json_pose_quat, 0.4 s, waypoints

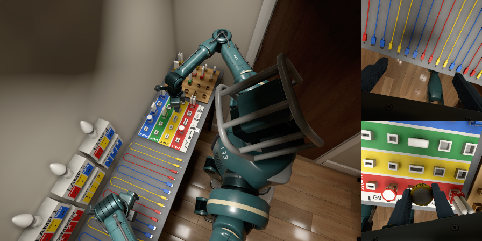R 380 -228 131, -1 0 -100, 24 -97 0, 33. L 394 313 234, 0 0 -100, 0 -100 0, 110. Base. Camera 169 322 1045, 16 -46 -87, -96 -27 -4
{"right": {"position": [0.380, -0.228, 0.131], "rotation": [0.000, 0.992, 0.123, -0.005], "gripper": 0.033}, "left": {"position": [0.394, 0.313, 0.234], "rotation": [0.000, -1.000, 0.000, 0.000], "gripper": 0.110}, "base": [0.000, 0.000, 0.000]}

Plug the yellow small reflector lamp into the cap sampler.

{"right": {"position": [0.395, -0.167, 0.105], "rotation": [-0.002, 1.000, -0.026, 0.000], "gripper": 0.000}, "left": {"position": [0.394, 0.314, 0.234]}}
